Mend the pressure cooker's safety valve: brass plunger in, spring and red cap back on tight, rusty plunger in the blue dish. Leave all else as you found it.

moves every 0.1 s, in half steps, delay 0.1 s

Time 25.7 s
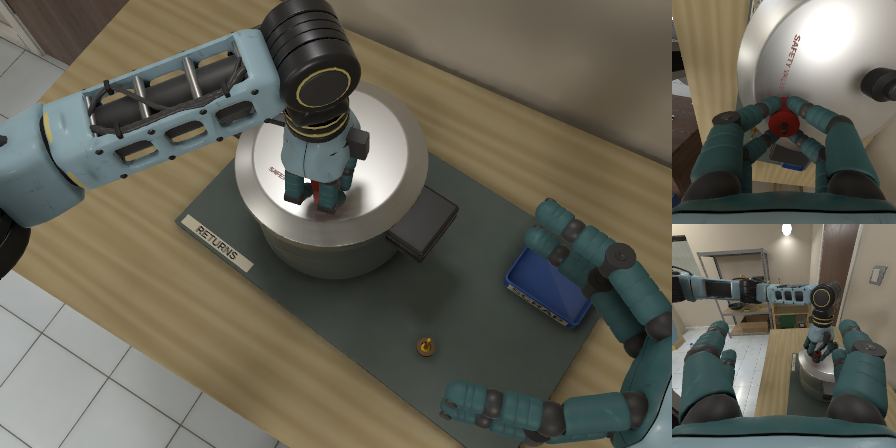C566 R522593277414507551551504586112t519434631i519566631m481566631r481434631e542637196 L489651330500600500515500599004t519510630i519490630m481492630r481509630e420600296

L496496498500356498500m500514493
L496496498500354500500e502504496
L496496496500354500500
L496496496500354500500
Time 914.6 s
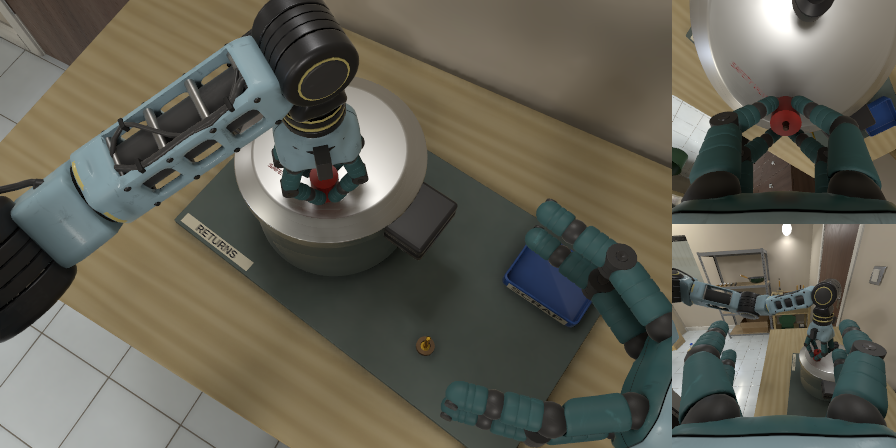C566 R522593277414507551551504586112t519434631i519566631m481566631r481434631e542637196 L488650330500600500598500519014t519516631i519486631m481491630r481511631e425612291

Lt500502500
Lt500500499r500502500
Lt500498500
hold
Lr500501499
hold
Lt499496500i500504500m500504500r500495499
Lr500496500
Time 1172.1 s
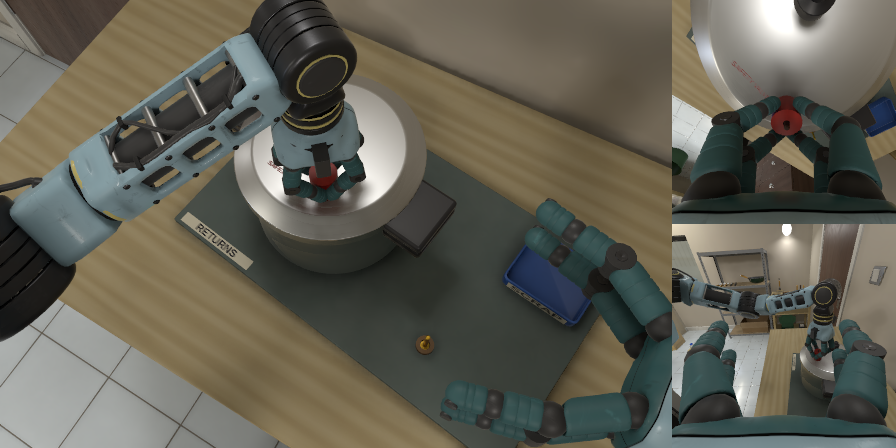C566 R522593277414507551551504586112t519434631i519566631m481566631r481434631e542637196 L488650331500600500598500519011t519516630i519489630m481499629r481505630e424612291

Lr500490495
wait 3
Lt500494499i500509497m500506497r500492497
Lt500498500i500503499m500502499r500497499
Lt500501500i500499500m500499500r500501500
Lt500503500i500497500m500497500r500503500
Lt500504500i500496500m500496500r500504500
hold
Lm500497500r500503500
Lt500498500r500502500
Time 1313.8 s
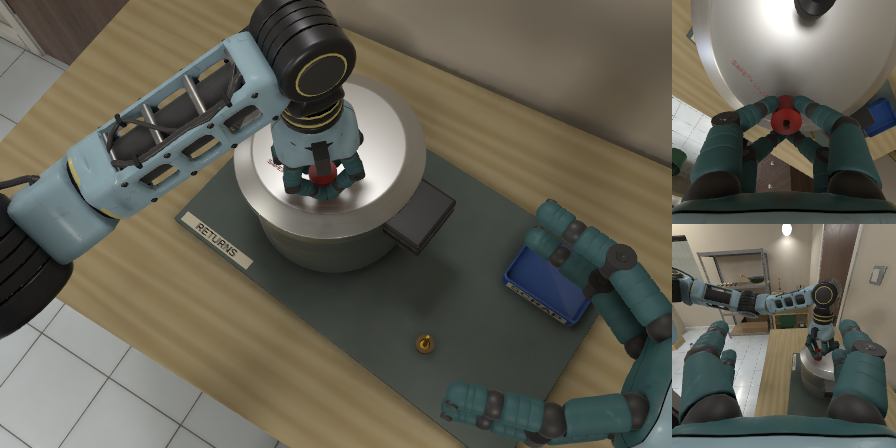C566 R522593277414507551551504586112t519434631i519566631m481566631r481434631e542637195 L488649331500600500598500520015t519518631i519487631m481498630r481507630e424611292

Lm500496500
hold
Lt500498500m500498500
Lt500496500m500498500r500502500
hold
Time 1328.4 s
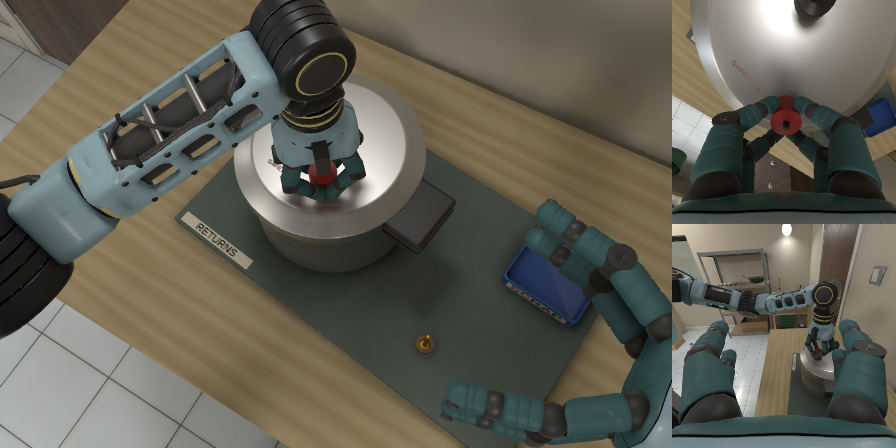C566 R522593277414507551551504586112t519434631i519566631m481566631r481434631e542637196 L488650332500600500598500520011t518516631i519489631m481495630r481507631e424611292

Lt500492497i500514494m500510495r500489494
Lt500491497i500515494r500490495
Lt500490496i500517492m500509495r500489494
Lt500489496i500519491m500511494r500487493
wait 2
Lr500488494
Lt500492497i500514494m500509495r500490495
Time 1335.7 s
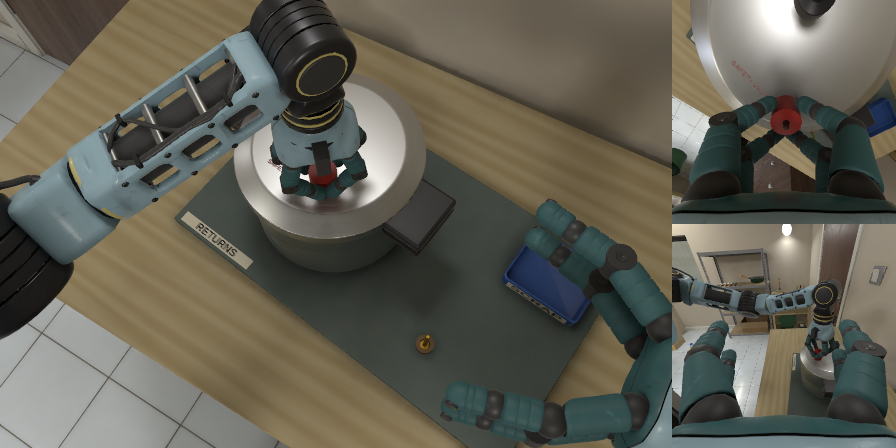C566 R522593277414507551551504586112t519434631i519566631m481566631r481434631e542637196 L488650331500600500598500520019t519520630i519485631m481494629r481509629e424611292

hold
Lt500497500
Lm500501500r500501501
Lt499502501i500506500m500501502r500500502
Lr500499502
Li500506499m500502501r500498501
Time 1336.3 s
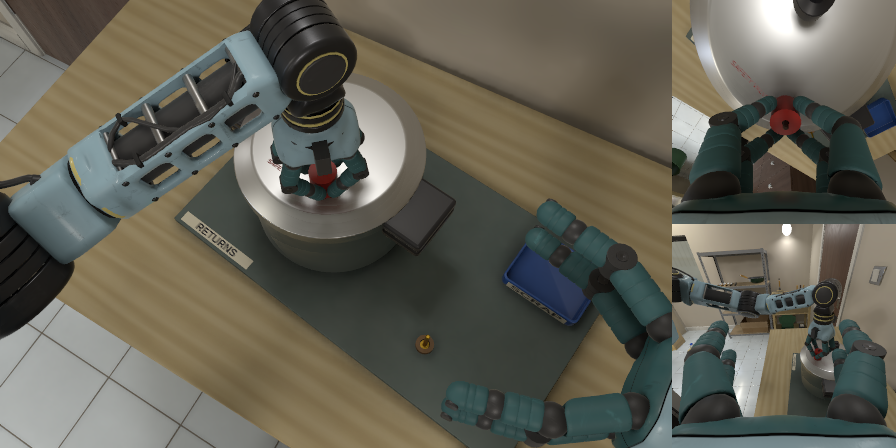C566 R522593277414507551551504586112t519434631i519566631m481566631r481434631e542637195 L488649331500600500598500520015t519518631i519487632m481494630r481510631e424611292

Lt500501500i500500499r500496500
Lm500502500r500495500
Lt500499500i500504499m500501500r500498500
Lt500494498i500511496m500507496r500492496
Lt500490497i500518493m500514493r500486493
Lt500488496i500520491m500517491r500483491
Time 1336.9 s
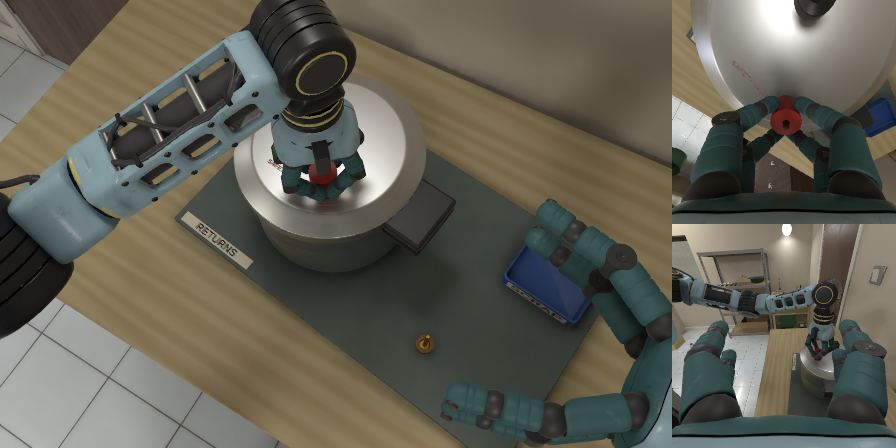C566 R522593277414507551551504586112t519434631i519566631m481566631r481434631e542637196 L488650331500600500598500520012t519517630i519489631m481496630r481507631e424611292

Lt500493497i500514494m500510495r500489494
Lt500492497i500515493m500509495
Lt500491497i500517492m500511494r500488494
Lt500490496i500519491m500512493r500487493
hold
Li500518491
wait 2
Lt500495499i500509496m500506497r500493497
Lt499500500i500500501m500500501r500499500
Lt500502500i500498500m500498500r500502500
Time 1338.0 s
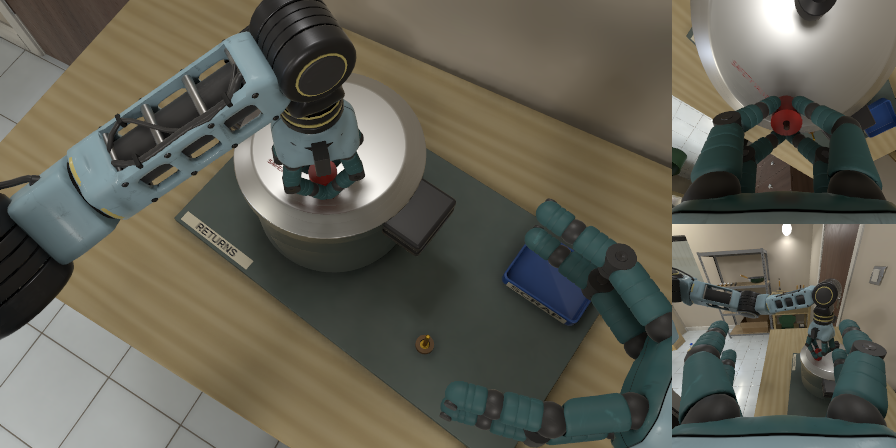C566 R522593277414507551551504586112t519434631i519566631m481566631r481434631e542637195 L488650331500600500598500520013t519517630i519488632m481498629r481506630e424611292

Lt500504500i500496500m500496500r500504500
hold
Lm500497500r500504500
Lt500499499m500497500r500504500
Lt500495500
hold
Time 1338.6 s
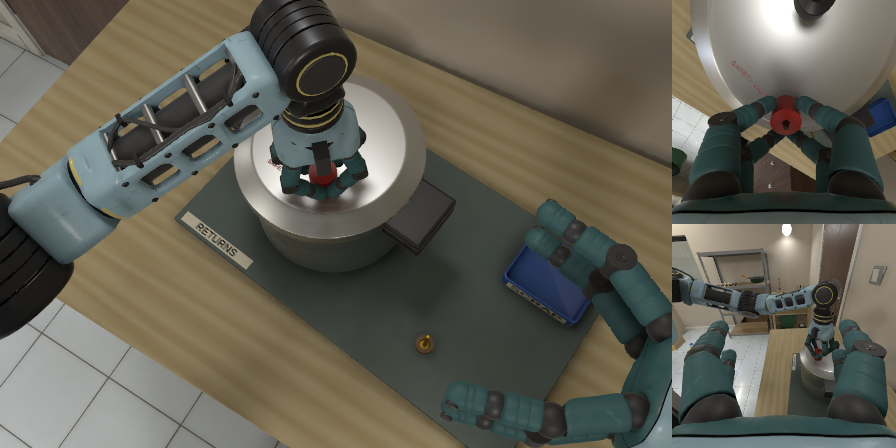C566 R522593277414507551551504586112t519434631i519566631m481566631r481434631e542637196 L488650331500600500598500520019t519519630i519484631m481494629r481510630e424611292

Lt500497500
hold
Lt500498499m500501500r500500501
Lt499501501i500506500m500500503r500499502
hold
Li500506500m500501502r500497501
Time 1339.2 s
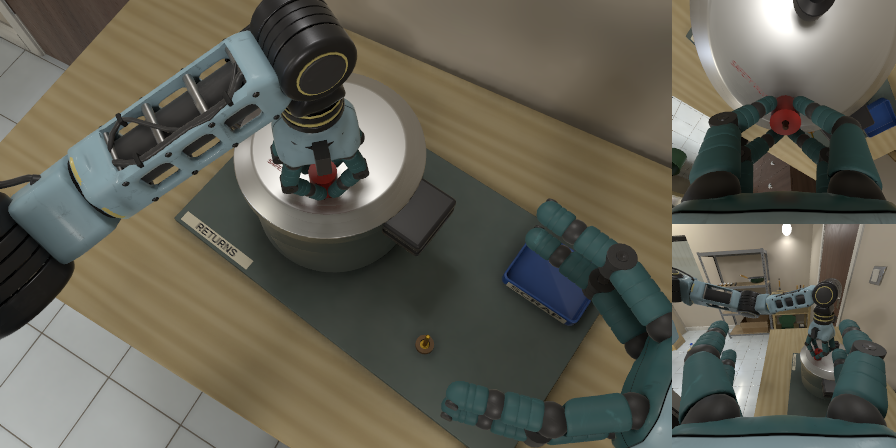C566 R522593277414507551551504586112t519434631i519566631m481566631r481434631e542637195 L488649331500600500598500520015t519518631i519487632m481494631r481511631e424611292

Li500500499m500502500r500495500
Lr500494500
Lt500496499i500508497m500505498r500495498
Lt500491497i500516494m500512494r500489494
Lt500489496i500520492m500516492r500485492
Lt500492497i500515494m500513494r500488494
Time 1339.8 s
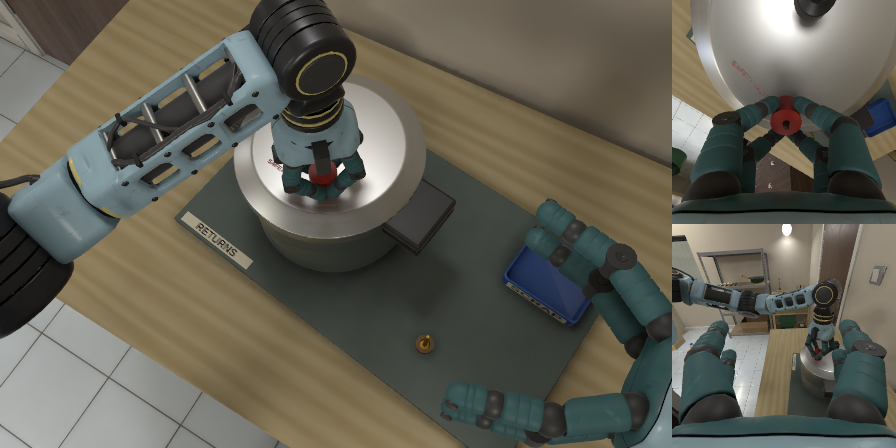C566 R522593277414507551551504586112t519434631i519566631m481566631r481434631e542637196 L488650332500600500598500520011t519516631i519489631m481498630r481506631e424611292

Lt500492497i500515494m500510495
Lt500490496i500517492r500489494
Lt500489496i500519492m500511494r500488494
Li500520491m500512493r500487493
Li500519491
Lm500513492r500486492
hold
Lt499492497i500514494m500510495r500490495
Lt500497499i500505498m500503498r500496498
Lt500501500i500499500m500499500r500501500
Lt500503500i500497500m500497500r500503500
Lt500505500i500496500m500495500r500505500
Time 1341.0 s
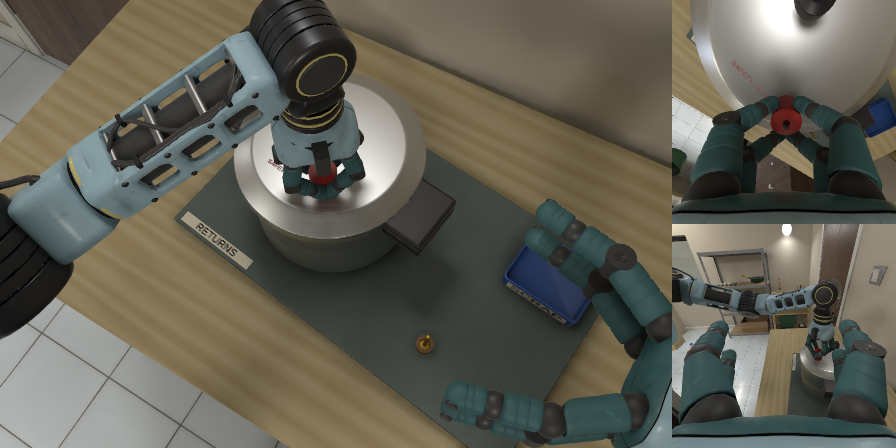C566 R522593277414507551551504586112t519434631i519566631m481566631r481434631e542637195 L488650331500600500598500520014t519518631i519487632m481497630r481506630e424611292

Lm500496500
Lt500502500r500504500
Lt500497500m500498500r500503500
Lt500495500m500498500
Lt500496500r500502501
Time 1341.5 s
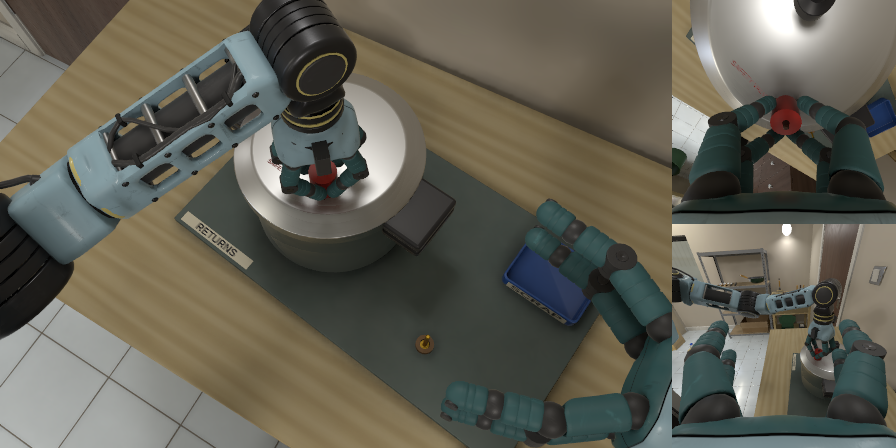C566 R522593277414507551551504586112t519434631i519566631m481566631r481434631e542637195 L488650331500600500598500520019t519519631i519484632m481494629r481510629e424611292

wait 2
Lt499501500i500507499m500501501r500499501
Lm500501502r500497501
hold
Li500500499m500503501r500496500
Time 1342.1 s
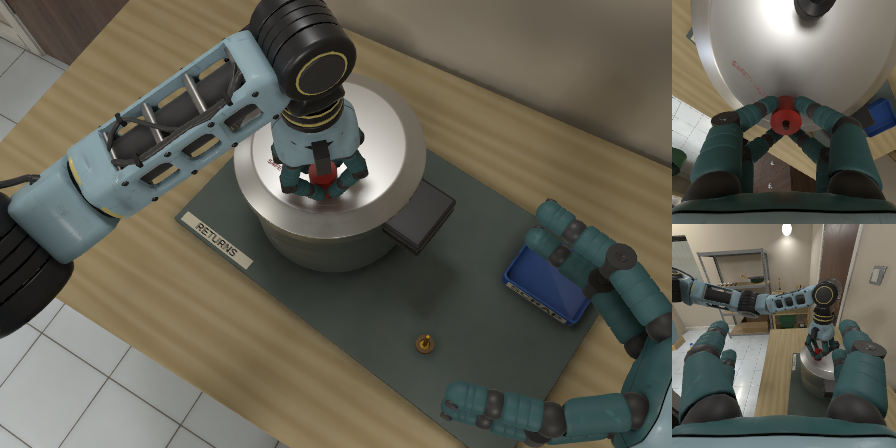C566 R522593277414507551551504586112t519434631i519566631m481566631r481434631e542637195 L488649332500600500598500520015t518518631i519487632m481493631r481511631e424611292

Lr500494499
Lr500494499
Lt500496499i500509497m500506497r500494497
Lt500492498i500515495m500512494r500488494
Lt500492497m500513493r500487493
hold
Lt500491497i500515494m500510495r500489495
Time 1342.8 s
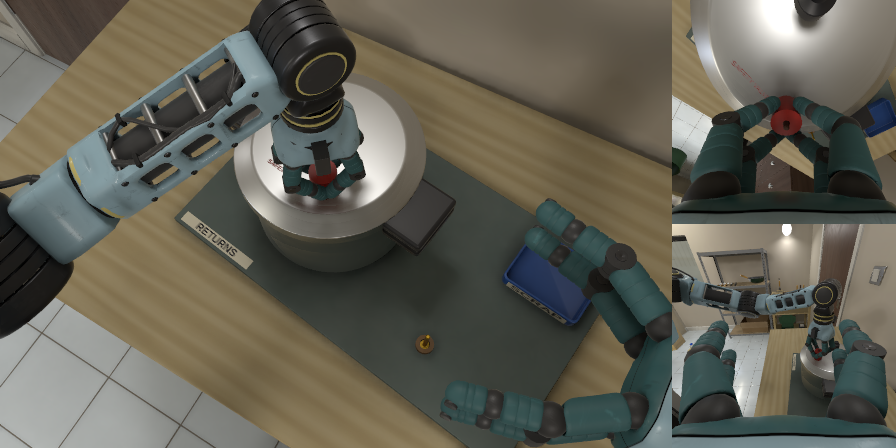C566 R522593277414507551551504586112t519434631i519566631m481566631r481434631e542637195 L488650331500600500598500520011t519516630i519489631m481498630r481505630e424611292

Li500517492m500511494r500488494
Lt500489496i500519491m500512493r500487494
hold
Lt500490496m500514492r500486492
Lr500486492
hold
Lt500495498i500509496m500507496r500493496
Lt499500500i500499500m500499500r500499500
Lt500502500i500498500m500497500r500502500
Lt500504500i500496500m500496500r500504500
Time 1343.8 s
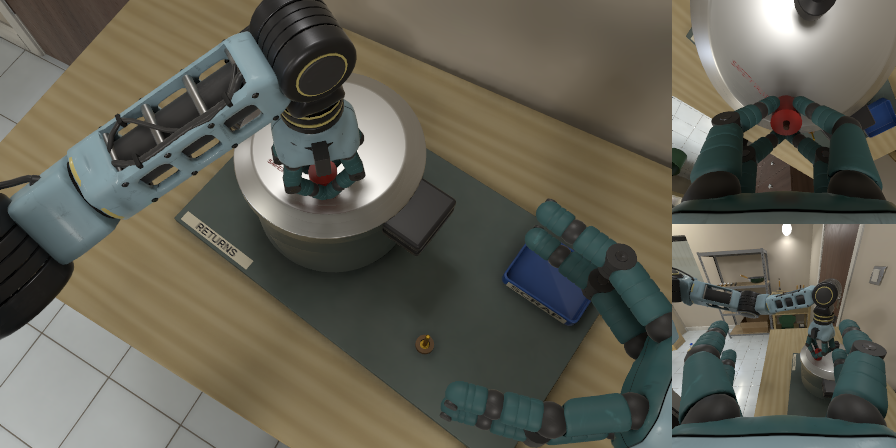C566 R522593277414507551551504586112t519434631i519566631m481566631r481434631e542637195 L488650331500600500598500520014t519517630i519487631m481497630r481506630e424611292

Lm500497500r500504500
Lm500497500
Lt500499500m500497500r500504501
Lt500495500
hold
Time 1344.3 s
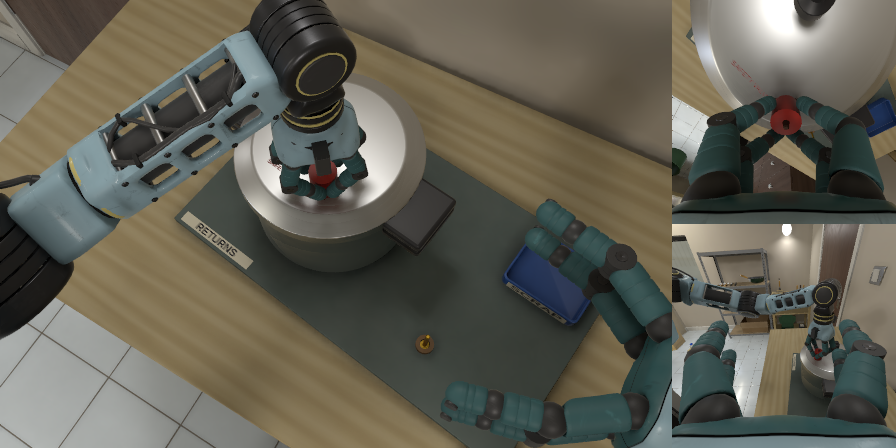C566 R522593277414507551551504586112t519434631i519566631m481566631r481434631e542637195 L488649331500600500598500520018t519518630i519484631m481493629r481510630e424611292

Lt500497500r500501500
hold
Lm500501500
Lt500501501i500505500m500501502r500498501
hold
Li500505500m500502501r500497501
Li500500499r500496501
Lm500502500r500495500
Lt500496499i500507498m500505498r500495498
Lt500491497i500514495m500511494r500489494
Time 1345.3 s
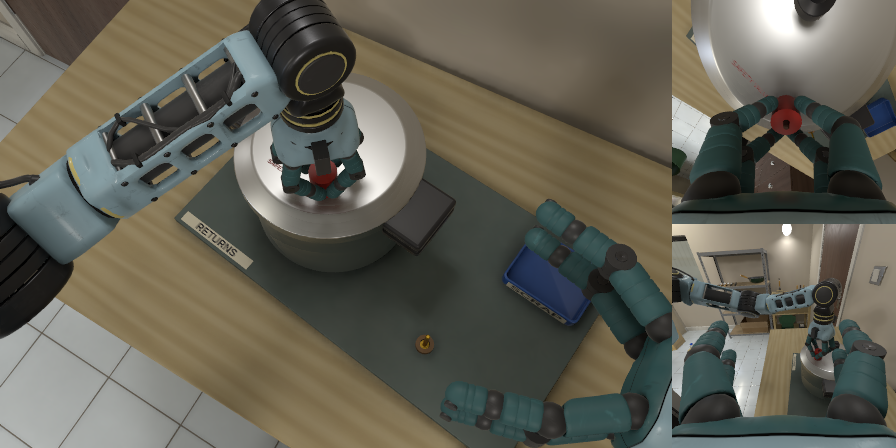C566 R522593277414507551551504586112t519434631i519566631m481566631r481434631e542637195 L488649331500600500598500520013t519517631i519487631m481494631r481508632e424611292

Lt500488495i500520492m500517490r500483490
Lt500492497i500514495m500512494r500488494
Lt499492497i500514494m500508496
Li500515493m500510495r500489494
Lt499490496i500517492m500512493r500487493
Lt500491497i500516493m500510495r500489494
Lt500490496i500517492m500512493r500487493
Li500518492m500513493
Lt499490496
Lt499492497i500514494m500509495r500490495
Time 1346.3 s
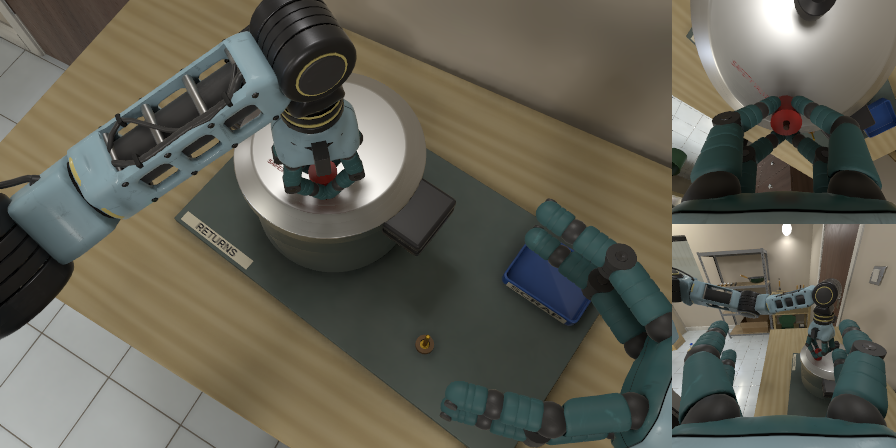C566 R522593277414507551551504586112t519434631i519566631m481566631r481434631e542637195 L488650331500600500598500520011t519516630i519488631m481499629r481505630e424611292

Lt500497499i500505498m500503498r500496498
Lt500501500i500499500m500499500r500501500
Lt500503500i500497500m500496500r500503500
Lt500504500i500496500m500495500r500505500
Lm500496500r500504500
hold
Lt500498500m500498500r500502500
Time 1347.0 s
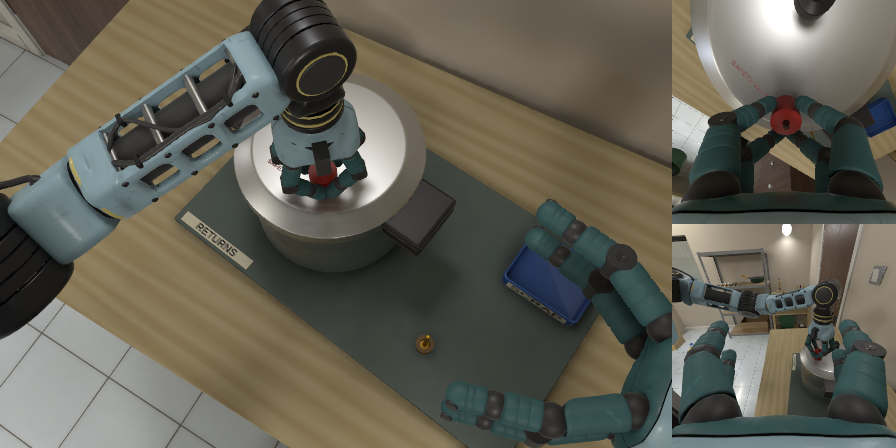C566 R522593277414507551551504586112t519434631i519566631m481566631r481434631e542637195 L488650331500600500598500520020t519520631i519484631m481494629r481509630e424611292

Lt500496500r500502500
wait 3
Lt499501500i500505500m500500502r500499502
hold
Li500505500m500501502r500498501
Li500500499m500503501r500495500
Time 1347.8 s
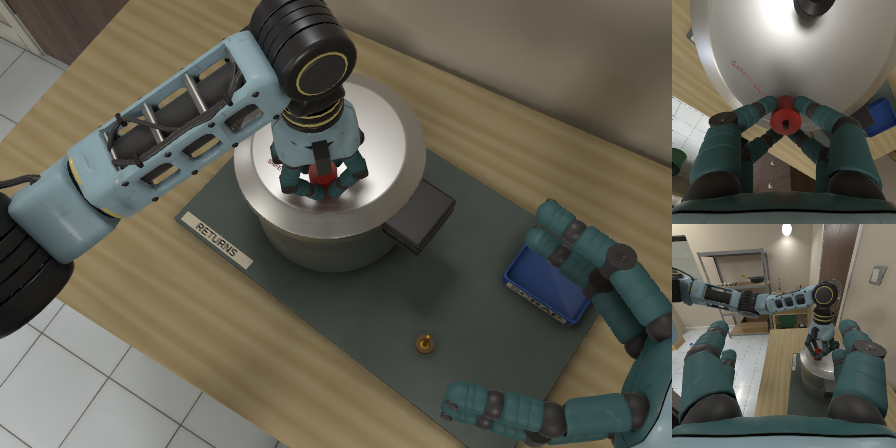C566 R522593277414507551551504586112t519434631i519566631m481566631r481434631e542637195 L488649331500600500598500520015t519518631i519487632m481493631r481510631e424611292

hold
Lt500497499i500507498m500503498r500495498
Lt500493497i500514495m500510494r500490494
Lt500492497i500515494m500512493r500488493
Lt500493498i500513495
Lt500493498i500514494
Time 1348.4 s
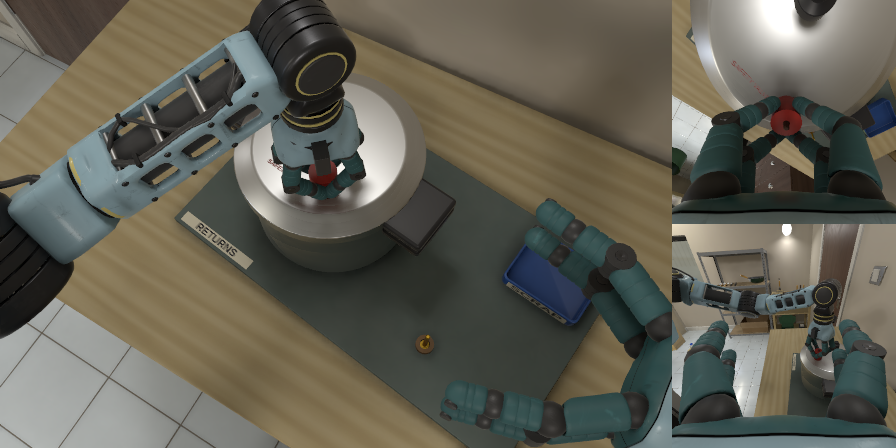C566 R522593277414507551551504586112t519434631i519566631m481566631r481434631e542637195 L488650331500600500598500520011t519516630i519489631m481498629r481505629e424611292

Lt500492497i500515493r500489495
Lt500491497i500517493m500510495r500488495
Lt500490497i500518492
Lm500512493r500487493
Lt499492497i500516493m500510494r500488493
Lt499491496i500517492m500512493r500486492
Lt499491497
Lt500495499i500509497m500506497r500493497
Lt501500500i500501500m500499500r500501500
Lt500502500i500498500m500497500r500503500
Lt500504500i500496500m500496500r500504500
hold
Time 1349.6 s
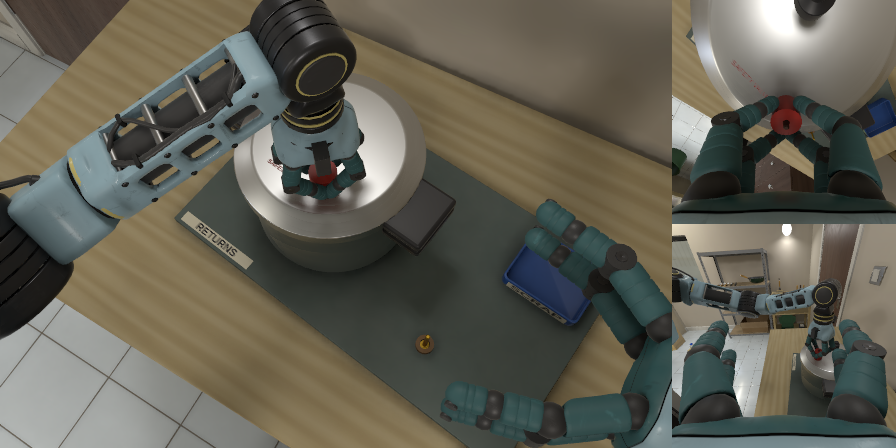C566 R522593277414507551551504586112t519434631i519566631m481566631r481434631e542637195 L488650331500600500598500520015t519518630i519486631m481496629r481507629e424611292

Lm500497500r500504500
Lt500499499i500499499m500497500
Lt500496499
Lt500496500r500502501
Lm500500501
Lr500501501
Lt500498500
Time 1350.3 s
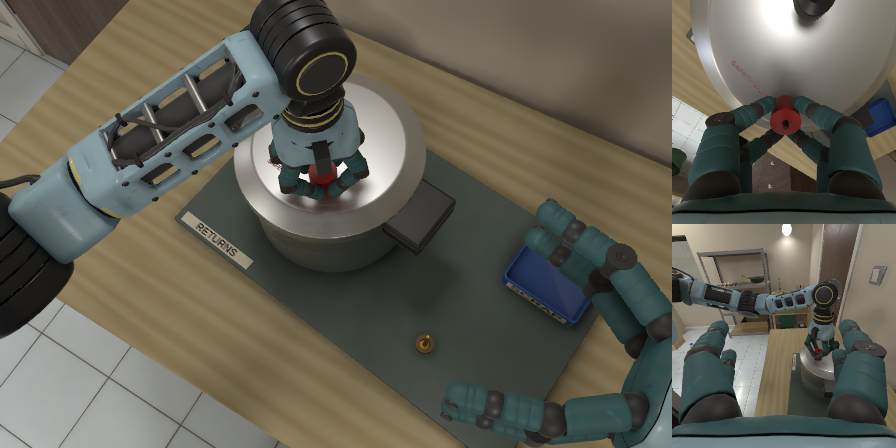C566 R522593277414507551551504586112t519434631i519566631m481566631r481434631e542637195 L488649332500600500598500520016t519517631i519485631m481494630r481510631e424611292

Lt499502501i500503501m500501502r500498501
hold
Li500504501m500502502r500497501
Li500502500m500502500r500496500
Li500500499m500502500r500495500
Lt500496499i500506498m500505498r500495498
Lt500491497i500513495m500511494r500489494
Lt500488495i500519491m500518490r500483490
Lt500493497i500513495m500512494r500488494
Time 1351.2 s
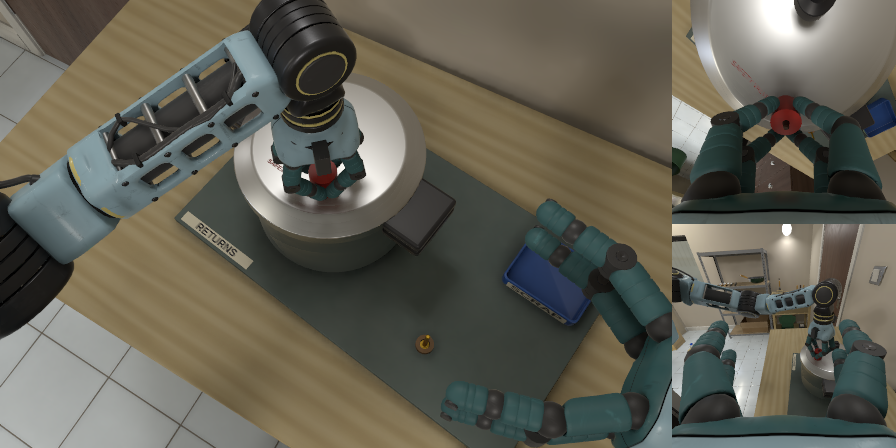C566 R522593277414507551551504586112t519434631i519566631m481566631r481434631e542637195 L488650331500600500598500520011t519516630i519488631m481499629r481505630e424611292

Lt500493497i500513494m500508496r500492496
Lt500492497i500514494m500511494r500489494
Lt500493498i500512495m500509495r500490495
Lt500492497i500514494m500511494r500489494
Lt499491497i500516493m500512493r500487494
Lt499490497m500513493r500486493
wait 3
Lt500495498i500509496m500507496r500493496
Lt500500499i500501500m500500499r500501500
Lt500502500i500498500m500498500r500502500
Lt500504500i500496500m500496500r500504500
Lm500496500r500504500
Lm500496500r500504500
Lt500499500m500496500r500504500
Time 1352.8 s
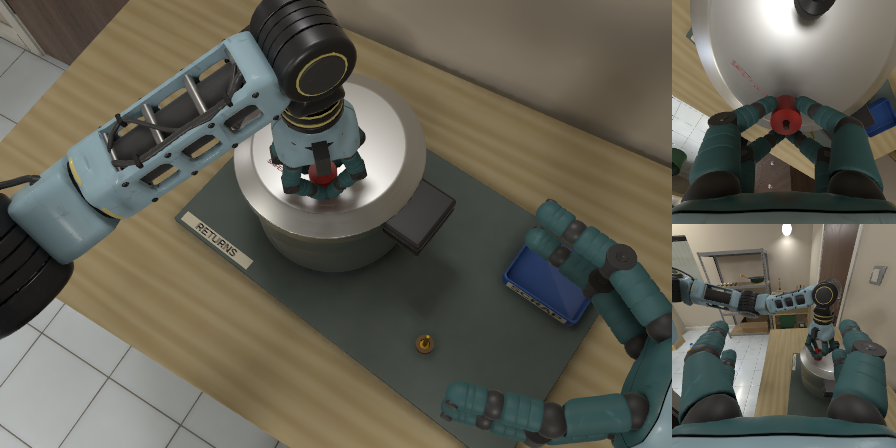C566 R522593277414507551551504586112t519434631i519566631m481566631r481434631e542637195 L488650331500600500598500520019t519520630i519485631m481495629r481508630e424611292

Lt500496500
Lr500502501
hold
Lm500501501r500500501
Lt500498500
Lt500501500i500504500m500501501r500497501
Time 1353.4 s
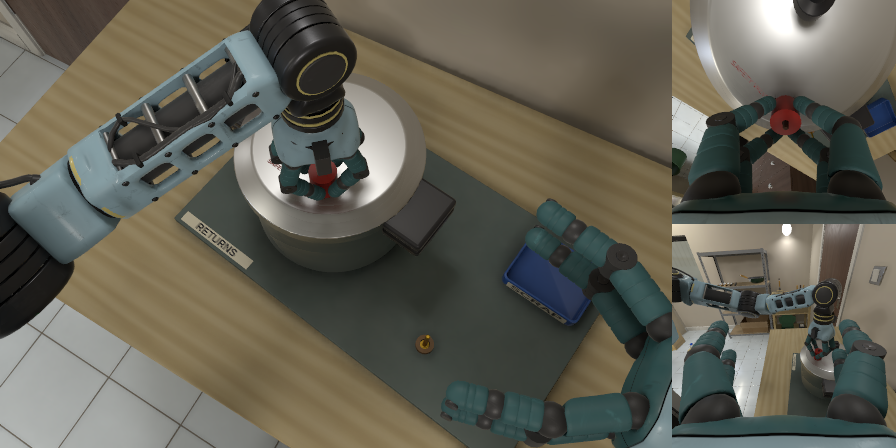C566 R522593277414507551551504586112t519434631i519566631m481566631r481434631e542637195 L488649332500600500598500520016t519518631i519485631m481493630r481510631e424611292

Lm500502501
Li500504500m500503500r500496500
Li500499500m500503500r500495500
Lt500498500i500504499m500502499r500496498
Lt500494498i500510496m500509496r500490495
Lt500490496i500517493m500515492r500484491
Lt500492497i500515494m500513493r500485493
Lt500494498i500512495m500509495r500489495
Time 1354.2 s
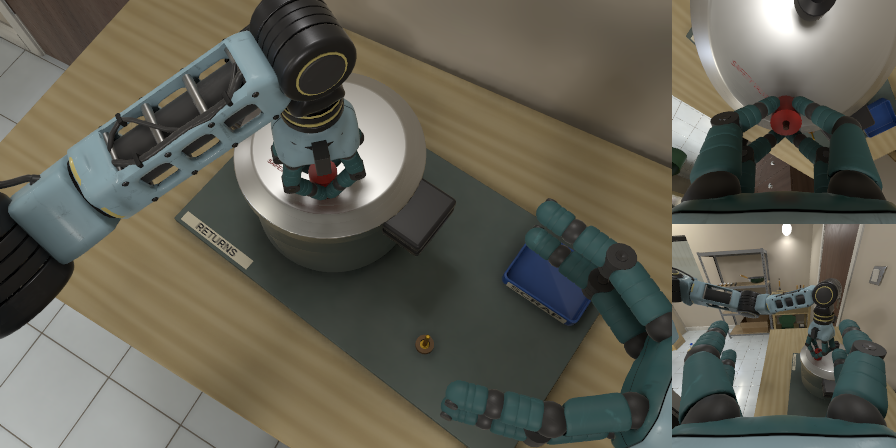C566 R522593277414507551551504586112t519434631i519566631m481566631r481434631e542637195 L488650331500600500598500520011t519516630i519488630m481498629r481505630e424611292

Lt499493498i500513494m500509495r500489495
Lt499494498i500511495m500508496r500491495
Li500512495r500490495
Lt500492498i500514494m500510495r500488494
Lt500491497i500515493m500512494r500487493
Li500516493m500512493r500486493
hold
Lt500494498i500510496m500508496r500491496
Lt500498500i500503499m500503499r500497499
Lt500501500i500499500m500499500r500501500
Lt500503500i500497500m500497500r500503500
Lt500504500i500497500m500496500r500504500
hold
Lm500497500r500504500
Lt500497500
Lt500495500
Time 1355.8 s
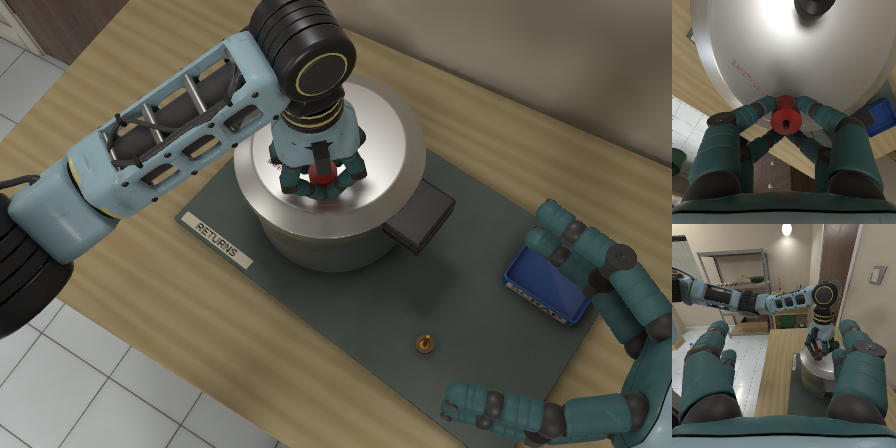C566 R522593277414507551551504586112t519434631i519566631m481566631r481434631e542637195 L488650331500600500598500520020t519520631i519484631m481494629r481509630e424611292

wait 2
Lt500498499
Lt499500500i500505500m500501502r500499501
Lt499501500r500498501
Lm500502501
Li500499500m500503501r500496501
Lm500502500r500495500
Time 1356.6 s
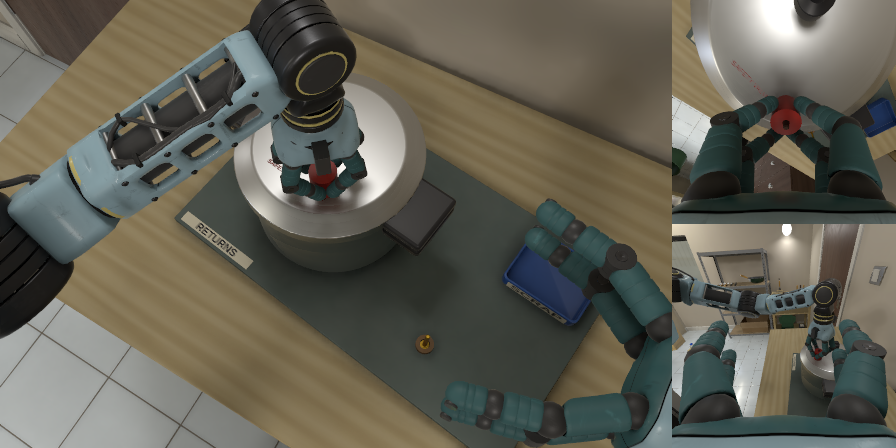C566 R522593277414507551551504586112t519434631i519566631m481566631r481434631e542637195 L488649332500600500598500520016t519518631i519486631m481494632r481508632e424611292

Lt500498500i500505499m500503499r500497499
Lt500494498i500512496m500509495r500491495
Lt500492497i500515494m500513493r500488493
hold
Lt500492498
Lt500491497i500515494r500490495
Lt500492498i500513495m500507497r500492497
hold
